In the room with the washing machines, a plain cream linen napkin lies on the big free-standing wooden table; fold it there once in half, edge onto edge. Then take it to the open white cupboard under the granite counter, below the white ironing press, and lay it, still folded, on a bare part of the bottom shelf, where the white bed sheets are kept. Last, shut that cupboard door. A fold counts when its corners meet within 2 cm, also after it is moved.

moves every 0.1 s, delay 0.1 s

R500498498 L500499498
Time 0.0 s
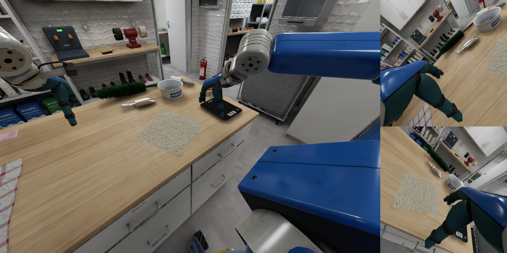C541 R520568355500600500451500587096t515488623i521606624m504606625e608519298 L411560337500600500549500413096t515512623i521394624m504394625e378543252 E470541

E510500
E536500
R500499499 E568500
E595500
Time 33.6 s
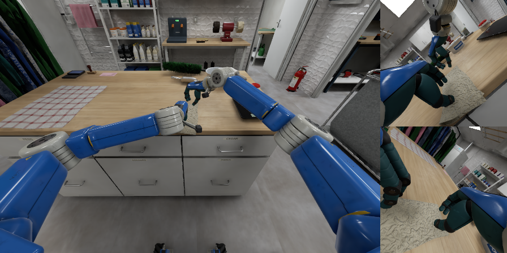C541 R505591403482597518432474569025t515527624i521566625m504567625e576567314 L494594368505589545491545411038t515480624i521426625m504426625e409574308 E500541

R550490474498512498500 L501511472520501498500t500505500i500495500m500495500e491524485
R551490474498512498500 L500518479520501498500t500506500i500495500m500495500
R550491473498512498500 L500523486520501498500t500505500i500495500m500495500
R549493471498512499500 L500526493520500498500t500504500m500496500
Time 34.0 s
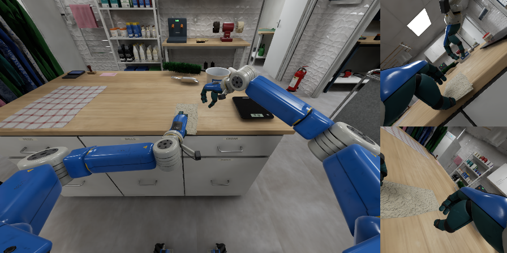C541 R527587392488597519446478581025t515527624i521566625m504567625e600566303 L494600359508571570492570429053t515487624i521419625m504419625e404586300 E500541

R547495469498511499500 L500525500520500498500t500503500
R546498466499511499500 L499520507519500498500e503518491
R544501463499510499500 L499514513517500499500t500498500i500501500
R542503461499510500500 L499504515515500499500t501493500i500504500m500502500
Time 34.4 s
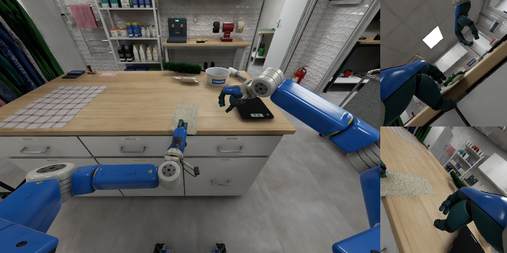C541 R545586379491598519458479588025t515527624i521566625m504567625e615564289 L494607362510552585494586449057t515489624i521418625m504417625e405594296 E500541

R542505460499509500500 L499498514513500499500t500495500i500505500m500505500
R541505460500509500500e532483452 L499492509511500499500t500496500
R540506460500509500500i500501500e529480449 L499491504508500499500t500496500i500504500m500505500
R537510462500509500500t500505499i500498499m500498499e524480450 L499490500506501499500i500505500m500505500
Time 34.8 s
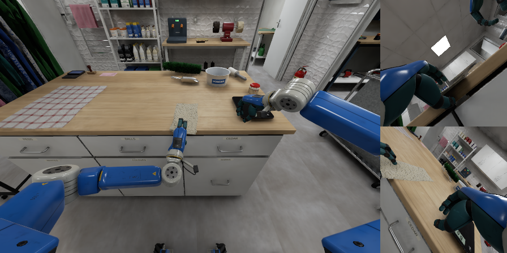C541 R559589365493598520468479593025t515527624i521566625m504567625e625561275 L494606366510539591495592461047t515484624i521422625m504421625e406595296 E500541

R533518464499508500500t500504500i500497500m500496500e517480455 L499493498504500499500t500496500m500505500
R527529468499506500500 L499496497t500496500i500504500m500505500
R520536471500505500500t500502501i500498501m500496501 L499498498t500496500i500504500m500505500
R514542471501504500500t500503500i500497500m500497500 L498501498501500500500t500496500i500504500m500505500
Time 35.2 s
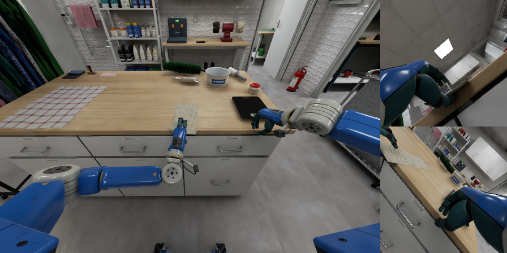C541 R572599351495598520479479595017t515531624i521564625m504563625e634552253 L494604366511535593496594465036t515479625i521428625m504428625e406595296 E500541

R510545470501503500500t500503500i500496500m500497500 L498502498t500496500i500504500m500505500
R508545467502503500500t500507498i500495499m500497499 L499502498t500495500i500503500m500505500
R506544464504503500500t500501500i500498500m500499500 L499502498t500495500i500504500m500505500
R504543461505503500500t500507498i500496499m500497499 L499502498t500495500m500504500
